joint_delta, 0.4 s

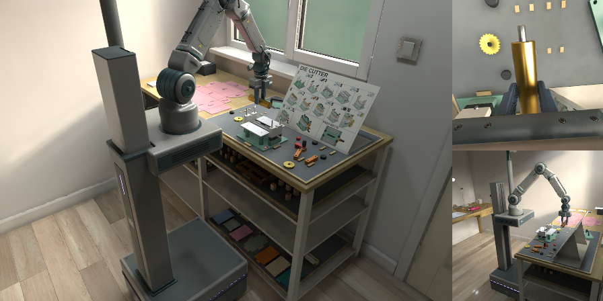R joints -14 39 -7 106 9 35 -88, 556 71 121, 1 0 -100, 100 -2 1, 31. Torso joints 587. Base. Camera -490 -985 738, 53 67 -52, 78 -63 -2

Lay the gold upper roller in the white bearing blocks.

R580393499626482482425469
